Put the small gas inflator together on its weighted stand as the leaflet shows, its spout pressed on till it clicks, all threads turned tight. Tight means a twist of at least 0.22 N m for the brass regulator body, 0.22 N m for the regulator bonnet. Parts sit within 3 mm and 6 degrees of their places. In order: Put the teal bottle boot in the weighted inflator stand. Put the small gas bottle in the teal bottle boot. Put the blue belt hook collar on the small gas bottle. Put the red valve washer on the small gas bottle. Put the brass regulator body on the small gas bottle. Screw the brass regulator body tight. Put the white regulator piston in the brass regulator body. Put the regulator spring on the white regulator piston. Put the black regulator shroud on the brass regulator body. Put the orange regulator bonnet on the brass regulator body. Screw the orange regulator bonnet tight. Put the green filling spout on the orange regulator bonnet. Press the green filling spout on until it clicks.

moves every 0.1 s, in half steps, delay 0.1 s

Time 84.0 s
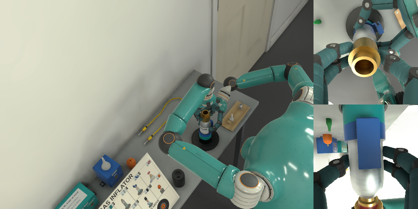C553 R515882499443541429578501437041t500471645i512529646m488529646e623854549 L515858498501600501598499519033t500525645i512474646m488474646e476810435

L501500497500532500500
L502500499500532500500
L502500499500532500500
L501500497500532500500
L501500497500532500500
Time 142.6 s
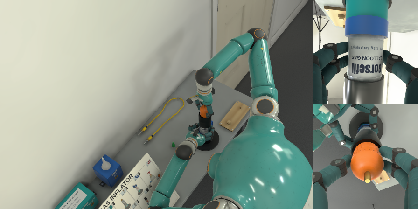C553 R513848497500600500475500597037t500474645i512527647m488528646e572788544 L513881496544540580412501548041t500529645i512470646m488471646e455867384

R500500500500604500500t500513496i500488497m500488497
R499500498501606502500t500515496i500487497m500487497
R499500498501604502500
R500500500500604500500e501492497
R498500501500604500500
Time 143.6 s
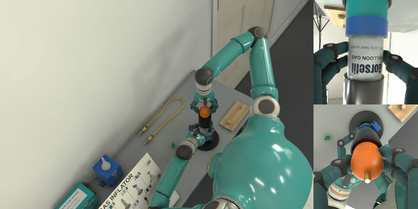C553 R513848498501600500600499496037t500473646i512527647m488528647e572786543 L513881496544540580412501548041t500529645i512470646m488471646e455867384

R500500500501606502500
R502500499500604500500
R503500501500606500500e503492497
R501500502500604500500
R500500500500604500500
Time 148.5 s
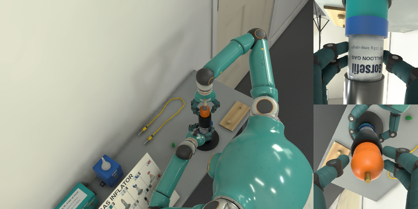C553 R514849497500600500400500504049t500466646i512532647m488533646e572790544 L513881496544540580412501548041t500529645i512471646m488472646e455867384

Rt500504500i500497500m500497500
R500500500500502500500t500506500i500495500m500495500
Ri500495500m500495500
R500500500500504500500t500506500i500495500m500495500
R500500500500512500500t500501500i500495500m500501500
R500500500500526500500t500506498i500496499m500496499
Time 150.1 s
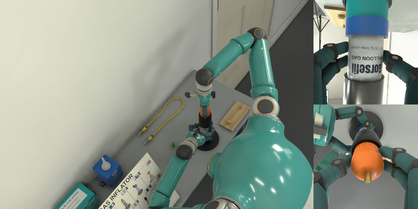C553 R513849497500600500516500599037t500473645i512527646m488529646e572789544 L513881496544540580412501548041t500529645i512470646m488472646e455867384

R500500500500604500500t500514495i500489497m500488497
R500500500500604500500
R500500500500604500500
R500500500501606502500t500514496
R500500500501604502500e503492497
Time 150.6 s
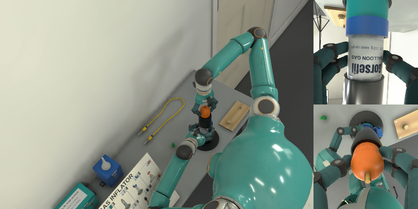C553 R513849497501600500591499542037t500474645i512527646m488528646e572787543 L513881496544540580412500548041t500529645i512470646m488471646e455867384

R500500500500606500500
R500500500500606500500
R501500502500606500500
R501500502500604500500e506492498
R502500499500604500500
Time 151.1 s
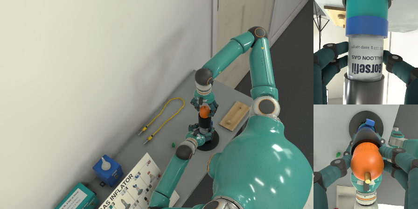C553 R513849498501600500585500448037t500474645i512527646m488528646e572786543 L513881496544540580412501548041t500529645i512470646m488472646e455867384

R502500499501604502500
R500500500501606502500
R501500502500606500500
R502500499500606500500e501492497
R502500499500606500500
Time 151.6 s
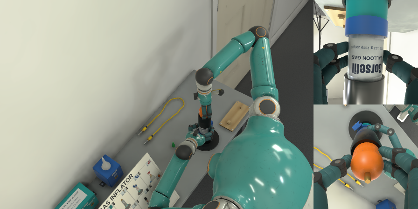C553 R513849498500600500494500400037t500473645i512526646m488528646e573785542 L513881496544540580412501548041t500529645i512471646m488472646e455867384

R500500500500596500500
R500500500500562500500
hold
R500500500500504500500
hold
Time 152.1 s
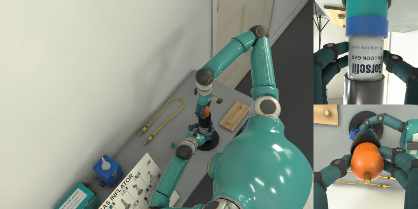C553 R513849498501600500450501413037t500473645i512526646m488528646e573784542 L513881496544540580412501548041t500529645i512471646m488472646e455867384

hold
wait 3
Rt500510497i500492498m500492498
R500500500500498500500t500503500i500498500m500498500
R500500500500496500500t500499500i500501500m500501500
R499500498500486500500t500498500i500502500m500502500
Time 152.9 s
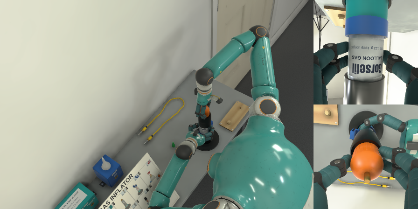C553 R513849498501600500451501413039t500472646i512527646m488529646e574784542 L513881496544540580412501548041t500529645i512471646m488472646e455867384

R497500499500452500500t500497500i500504500m500504500
R498500501500416500500t500497500i500504500m500504500
R498500501500398500500m500502500e500500500
R500500500500394500500
R500500500500392500500t500499500
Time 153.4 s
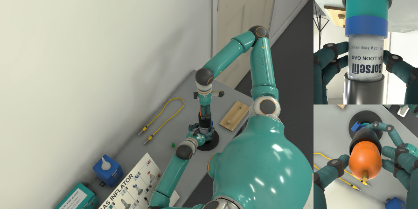C553 R513849498500600500522500403047t500468646i512531646m488532646e573785543 L513881496544540580412501548041t500529645i512471646m488472646e455867384

R500500500499394498500t500499500i500501500
R497500499499394498500t500499500e496500501
R497500499500394500500t500499500
R499500498500394500500t500499500
R501500497500394500500
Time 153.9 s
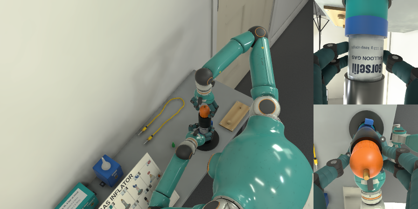C553 R513849498500600500594500465048t500467646i512532646m488532646e572786543 L513881496544540580412501548041t500529645i512471646m488472646e455867384

R499500498500392500500e497500499
R500500500500394500500
R499500498499394498500
R502500499499394498500
R502500499500394500500
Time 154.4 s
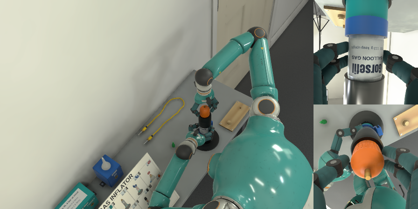C553 R513849497501600500586499552048t500467646i512532646m488532646e572787543 L513881496544540580412501548041t500529645i512471646m488472646e455867384

R502500499500394500500e502498499
R502500499500394500500
R500500500500392500500
R500502500499394498500
R502500499499394498500
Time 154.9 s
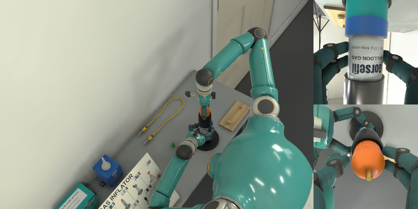C553 R513849497500600500494500600048t500467646i512532646m488532646e572788544 L513881496544540580412501548041t500529645i512471646m488472646e455867384

R502500499500394500500
R503500501500394500500e507500501
R501500502499394498500
R501500502499392498500
R501500502500394500500
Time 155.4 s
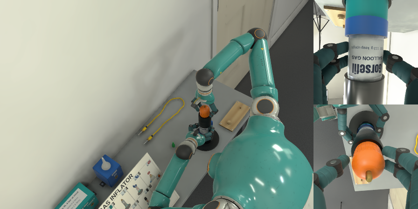C553 R514849497501600500418500558048t500467646i512532646m488532646e572789544 L513881496544540580412501548041t500529645i512471646m488472646e455867384

R501500502500402500500e502500499
R500500500500438500500
R498500501500478500500
hold
R500500500
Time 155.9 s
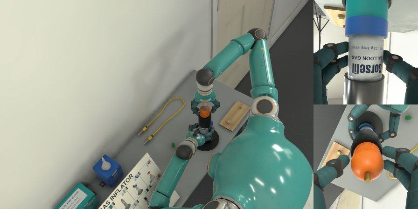C553 R514849498500600500400500504048t500467646i512532646m488532646e572790544 L513881496544540580412501548041t500529645i512471646m488472646e455867384

Rt500504500i500496500m500496500
Rt500505500i500495500
Rt500505500m500495500
R500500500500502500500t500505500i500495500m500495500
R500500500500504500500t500502500i500495500m500501500
R500500500500512500500t500506498i500496499m500496499
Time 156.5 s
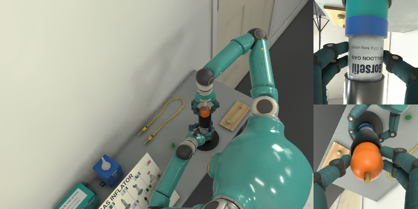C553 R514849497500600500400500505040t500471646i512527647m488529647e572790544 L513881496544540580412501548041t500529645i512471646m488472646e455867384

R500500500500526500500t500518494i500488497m500486497
R500500500500558500500t500524491i500483495m500481495
R500500500500592500500t500522492
R499500498500608500500t500522492i500483495m500481495
R499500498500612500500t500522492i500482495m500480495e499490496
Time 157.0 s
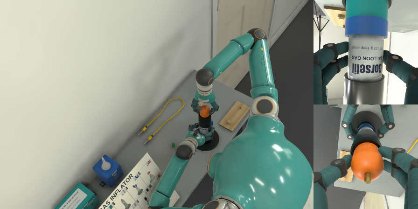C553 R513849497500600500416500555036t500474645i512526646m488528646e572790544 L513881496544540580412501548041t500529645i512471646m488472646e455867384

R499500498500612500500t500525490i500480493m500478493
R500500500500612500500t500526489i500479493m500477493
R500500500500612500500t500529488i500477492m500475492
R500500500501610502500t500530486i500476491m500474491
R499500498501612502500e503488497
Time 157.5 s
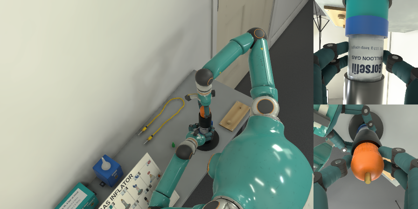C553 R513849497501600500505500600035t500474645i512526646m488528646e572789544 L513881496544540580412501548041t500529645i512471646m488472646e455867384

R499500498500612500500t500530487
R500500500500612500500
R500500500500610500500
R500500500501612502500
R500500500501606502500
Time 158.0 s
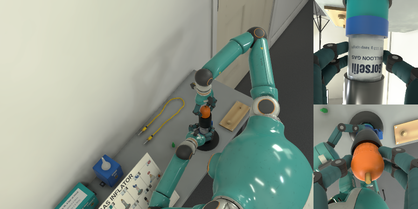C553 R513849497501600500589499546035t500475645i512526646m488528646e572787543 L513881496544540580412500548041t500529645i512471646m488472646e455867384

R500500500498578501500
R500500500498548501500e506494498
R502500499500536500500
R501500497500532500500
R499500498500532500500
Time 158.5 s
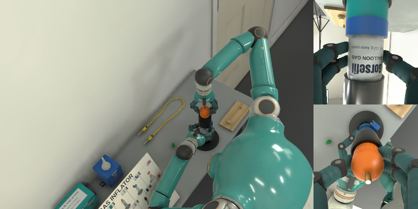C553 R513849498501600500599499490035t500475645i512526646m488528646e572786543 L513881496544540580412500548041t500529645i512471646m488472646e455867384

R500500500500532500500
R500500500500532500500
R500500500501532502500
R502500499501532502500
R502500499500532500500
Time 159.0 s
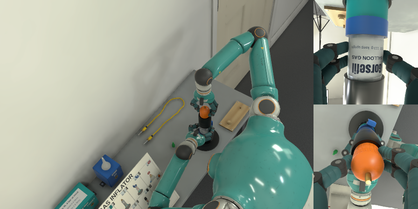C553 R513849498500600500593500463035t500475645i512526646m488528646e572786543 L513881496544540580412501548041t500529645i512471646m488472646e455867384

R500500500500532500500
R500500500500532500500
R499500498500524500500
R499500498500516500500
R500500500500512500500
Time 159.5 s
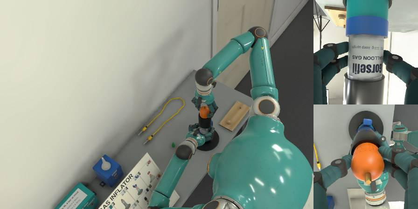C553 R513849498501600500579500439035t500475645i512525646m488528646e572786543 L513881496545540580413501548041t500529645i512471646m488472646e454867384

R500500500500498500500 L500500500500500500500
hold
R500500500500498500500
hold
hold
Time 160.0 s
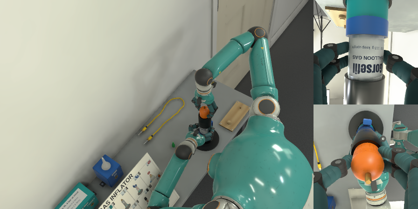C553 R513849498501600500580500440035t500475645i512525646m488528646e572787543 L513881496545540580413500549041t500529645i512471646m488472646e454866384

E496500
E478501
E448503
E414504
E386506
E370506
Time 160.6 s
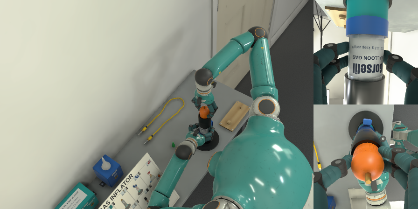C553 R513849498501600500580500440035t500475645i512525646m488528646e572787543 L513881496545540580413500549041t500529645i512471646m488472646e454866384

E369507
E383506
E411505
E447503
hold
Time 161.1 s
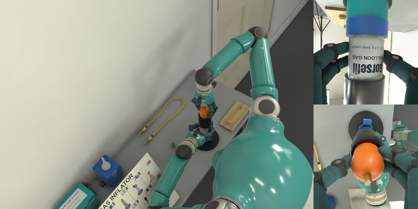C553 R513849498501600500580500440035t500475645i512525646m488528646e572787543 L513881496545540580413500549041t500529645i512471646m488472646e454866384

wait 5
Rt500521493i500483495m500481495 Lt500477493i500518496m500518495
Rt500506498i500495499m500494499 Lt500493498i500505499m500506499
Rt500499500i500501500m500501500 Lt500501500i500499500m500499500
R500500500500502500500t500498500i500502500m500502500 Lt500502500i500498500m500498500
Rt500498500i500504500m500504500 Lt500503500i500497500m500497500
